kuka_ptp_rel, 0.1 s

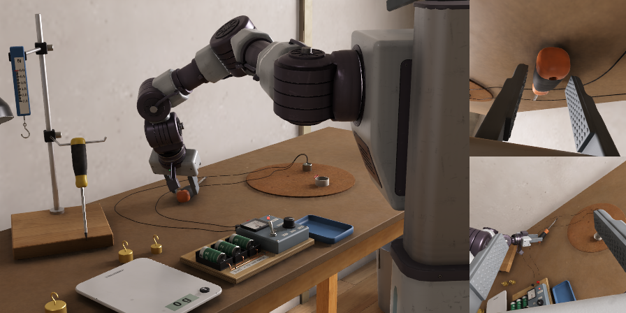R joints 109 50 -54 139 -69 -9 -13, 472 -62 456, 67 66 -34, 56 -75 -35, 104. L joints 97 10 125 79 67 -20 -19, 614 431 26, 55 -17 -82, 29 96 0, 44. Torso joints 627. Camera -985 356 573, 96 -3 -28, -4 -100 -2

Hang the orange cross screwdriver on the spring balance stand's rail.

L: PTP_REL {A1 -0.25, A2 0.33, A3 0.89, A4 -0.31, A5 -0.76, A6 0.12, A7 -0.17}
